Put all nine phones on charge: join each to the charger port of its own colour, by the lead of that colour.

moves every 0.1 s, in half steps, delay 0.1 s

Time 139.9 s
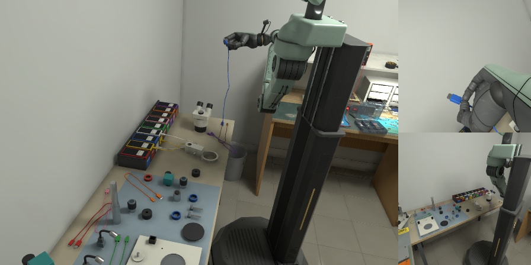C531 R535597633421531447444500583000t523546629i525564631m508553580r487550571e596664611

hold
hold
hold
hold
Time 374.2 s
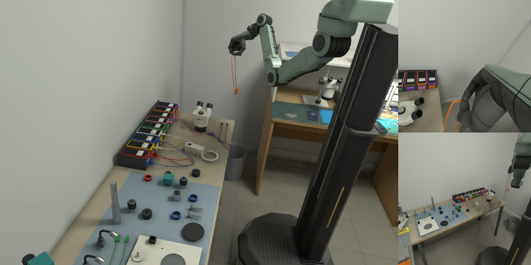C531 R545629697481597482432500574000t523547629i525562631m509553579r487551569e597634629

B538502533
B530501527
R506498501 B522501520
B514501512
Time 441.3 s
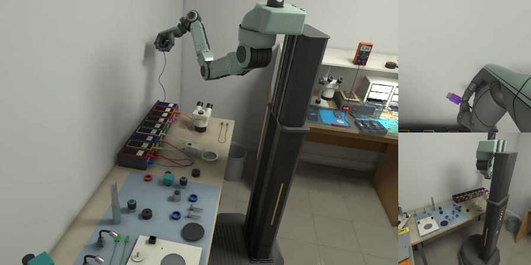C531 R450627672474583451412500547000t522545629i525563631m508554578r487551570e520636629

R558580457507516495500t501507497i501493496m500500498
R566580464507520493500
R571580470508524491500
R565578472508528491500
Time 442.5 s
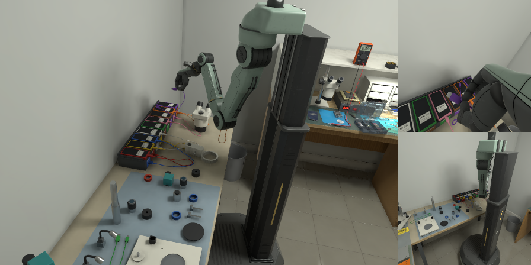C531 R475672655468593484460502592000t522545629i525562631m508554576r487552568e538676583

R502554480504536493500
R504556482504536491500
R505558485504536491500
R505568495504536493500
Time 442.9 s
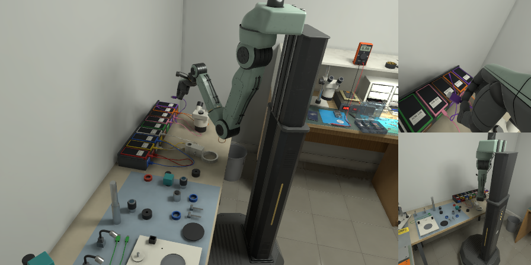C531 R476686651471596496491501600000t522545629i525562631m508554576r487552568e542681567

R506578509504536493500
R507580526502528492500
R508578540501518494500
R510572553501514496500
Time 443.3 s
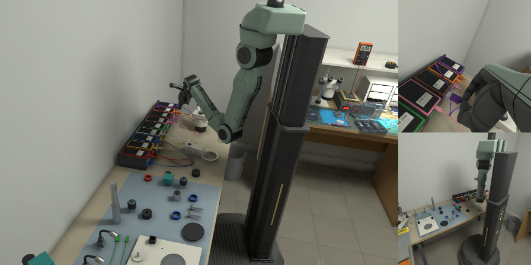C531 R478704657476597503512500599000t522545629i525562631m508554576r487552568e543682563

R509570555500510498500
R509568555500508498500
R510568553502508498500
R505568544502506498500
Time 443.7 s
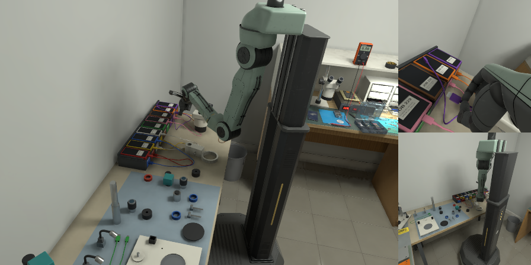C531 R480719669478597505519500598000t522545629i525562631m508554576r487552568e541681568

R504570529500506498500
R501564516
R497560505
R491550502
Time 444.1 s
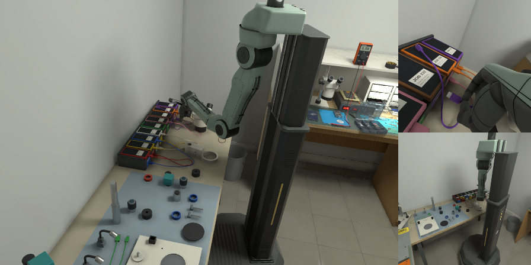C531 R480734673479598505522500598000t522545629i525562631m508554576r487552568e540680570

R485538503
R487522503
Rt501505497i501495497
R500500500t501503498i501496498m500500501r500500501
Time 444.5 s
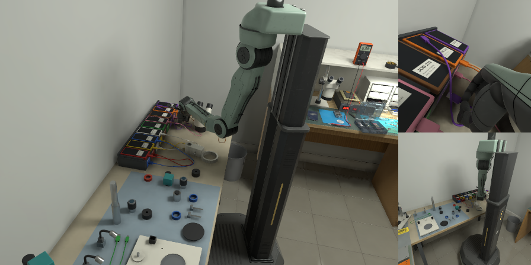C531 R478740674479598505522499598000t522545629i525562631m508554576r487552568e539680571

Rm500500502r500499502
Rm500499503r500499503
hold
hold
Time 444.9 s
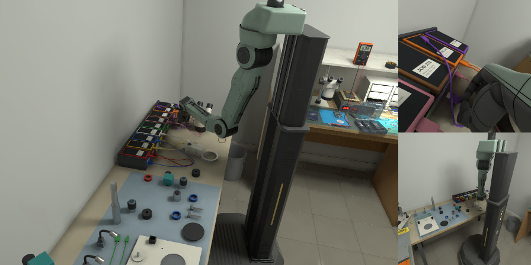C531 R478740673479598505522499598000t522545629i525562631m508553579r487551571e539680571

R498498500500498500500
R496498501500496498500
R493498503499496496500
R494498501
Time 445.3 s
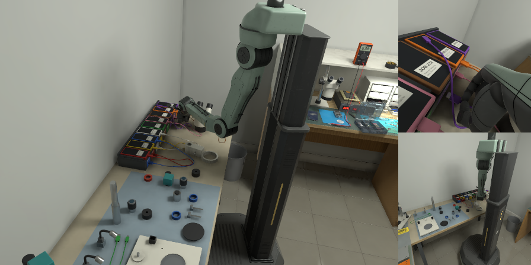C531 R477739674481598505520499598000t522545629i525562631m508553579r487551571e538680572

R496498501498498498500
Rm500500501r500499501
hold
hold
hold
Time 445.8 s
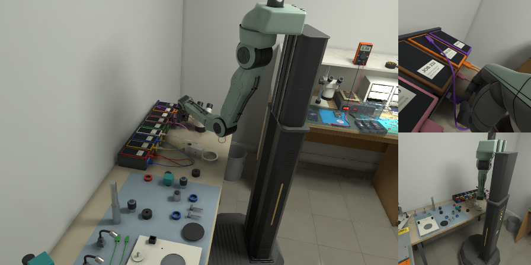C531 R477739674482598504519500598000t522545629i525562631m508553580r487550572e537680572

R496500499
R492502500
R491500502
R492500500
hold
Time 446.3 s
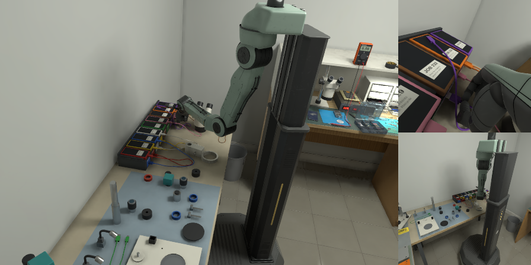C531 R475739674482598504519500598000t522545629i525562631m508553580r487550572e537679573

Rt501505498i501496497
Ri501495497m500501499r500501499
Rt501506497m500501498r500501498
Ri501494496m500501497r500501497
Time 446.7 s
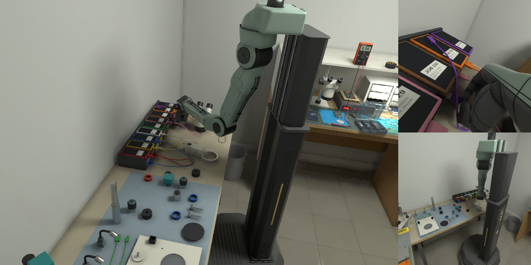C531 R475740674482598504519500598000t522545629i526562631m508553580r487550571e537679573

Rt501507497i501493496r500501497
Rm500500498
hold
hold
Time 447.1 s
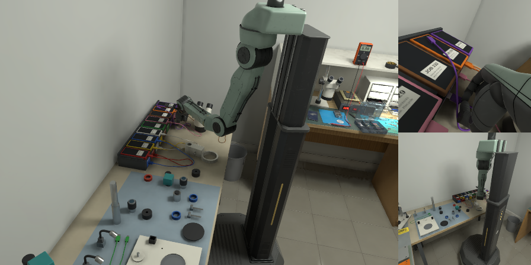C531 R475740674482598504519500598000t522545629i525562631m508554577r487551568e537679573

hold
hold
hold
hold
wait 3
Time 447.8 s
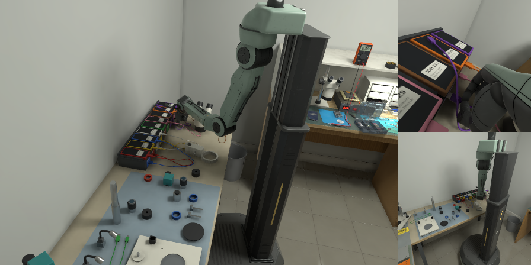C531 R475740674482598504519500598000t522545629i525562631m508554576r487551568e537679573

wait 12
R504500499
R511500498
R511502498501500504500t501506497i501494496m500500499r500500499
R508504500501500506500t501504498i501496497
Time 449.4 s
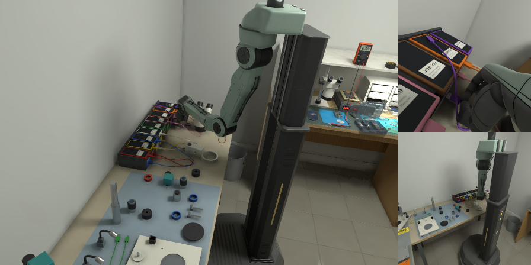C531 R476740674480598504519500598000t522545629i525562631m508554576r487551568e538680572

R506502501m500500502r500499502
Rt500504498m500500503r500499503
R500500500i500496498m500499504r500499503
Rr500500502
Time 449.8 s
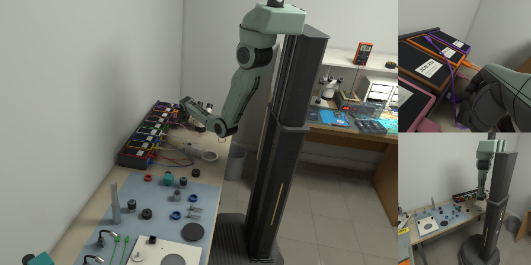C531 R477740674479598504519500598000t522545629i525562631m508553579r487550570e539680572

hold
R494498499
R490498500
R489498502
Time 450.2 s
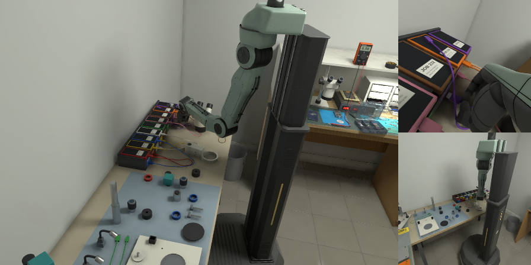C531 R476740674479598504519500598000t522545629i525563631m508553580r487551571e538680572

R491500502
R494500501
hold
Rt501505498i501495497m500501500r500500499
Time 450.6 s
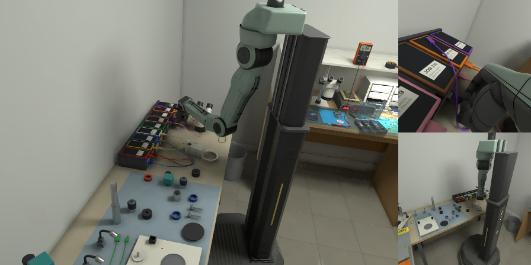C531 R475740674479598504519500598000t521545629i525563631m508553580r487551571e537679573

Rt501505497i501494496m500501498r500500498
R498500502t502506497m500501497r500501498
R502500500t502507497i502493496r500501498
R507500497m500500498
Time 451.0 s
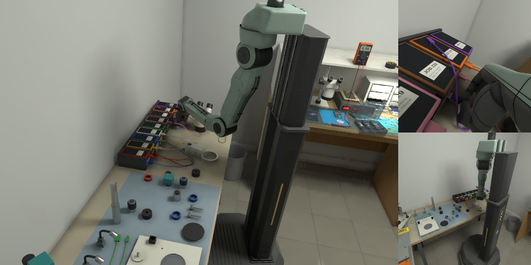C531 R475740674479598504519500598000t521545629i525563631m508554577r487551569e538680572

R511500496t501506497i501494496r500500499
R513500497500500502500t501504498i500495497
Rt501503498i500496497m500500502r500499501
Rm500500503r500499502
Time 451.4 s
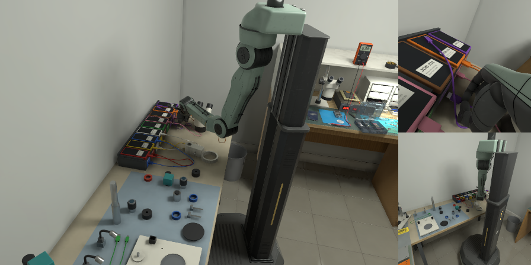C531 R477740673478597504519500598000t522545629i525563631m508554577r487551568e539680571

Rr500499503
Rm500499502
hold
R498498500501500496500
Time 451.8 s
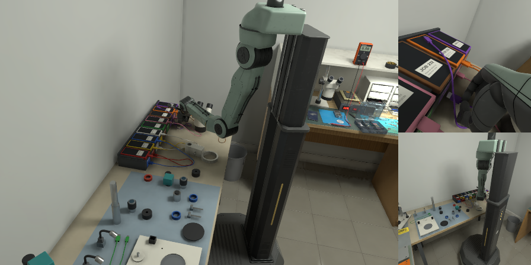C531 R477740673478597504519500598000t522545629i525562631m508553580r487550571e539680571

R496498501499500494500
R496498501499500494500
R498498502499500494500
hold
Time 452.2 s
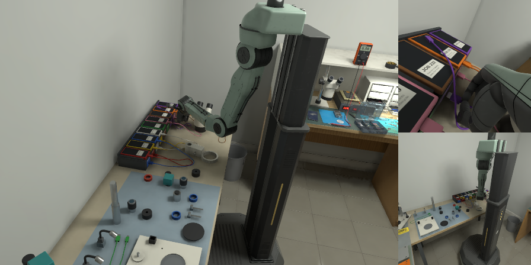C531 R477739674483598504519500598000t522545629i525562631m508553580r487550571e537679573

R500500500
hold
hold
R494498499
R490498500
